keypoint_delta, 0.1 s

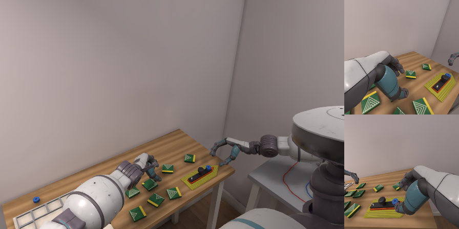R 253 826 951, -71 66 -24, -43 -14 89, 52, tips 21 21 153, 34 94 154, 9 94 154. L -51 806 822, 51 81 28, 33 13 -94, 54, tips 21 -21 153, 34 -95 155, 9 -95 155. Base. Camera 911, 1 52 85, 100 -3 0

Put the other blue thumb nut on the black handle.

R502503502498497498497496498t500500500i500500500m500500500 L448495497484509487496513482t500500500i500500500m500500500 B500500500
